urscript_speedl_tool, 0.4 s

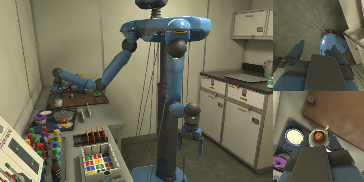R -610 488 1530, -14 99 9, 52 -1 85, 65. L 268 580 957, 0 100 0, -88 0 47, 94. Base. Camera 1445, 0 26 96, 100 1 0

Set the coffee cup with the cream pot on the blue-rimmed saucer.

speedl(in_tool([-0.004, -0.207, -0.006, 0.01, 0.00, 0.05]), a=5) # right
rq_move(96) # right
speedl(in_tool([0.000, 0.000, 0.000, 0.00, 0.00, 0.00]), a=5) # left
rq_move(0) # left
set_base([0.000, 0.000, 0.000])
